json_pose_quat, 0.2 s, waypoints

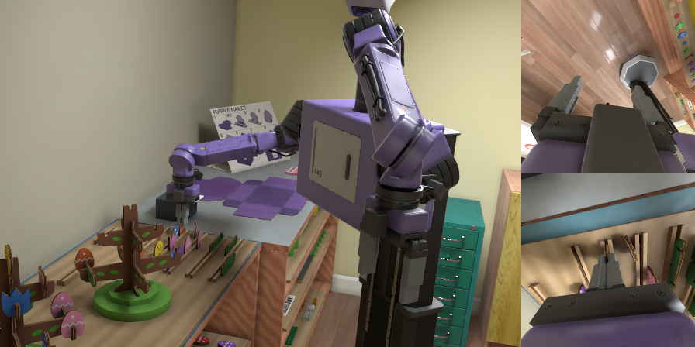R 266 -622 843, 0 0 -100, -75 66 0, 5. L 333 483 1149, 0 0 -100, 0 -100 0, 94. Base. Camera 922 1194 1560, -44 -86 -27, -90 44 6
{"right": {"position": [0.266, -0.622, 0.843], "rotation": [0.003, 0.410, -0.912, 0.000], "gripper": 0.005}, "left": {"position": [0.333, 0.483, 1.149], "rotation": [0.000, -1.000, 0.000, 0.000], "gripper": 0.094}, "base": [0.000, 0.000, 0.000]}

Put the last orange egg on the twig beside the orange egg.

{"right": {"rotation": [0.000, 0.411, -0.912, -0.004], "gripper": 0.000}, "left": {"position": [0.334, 0.483, 1.150]}}
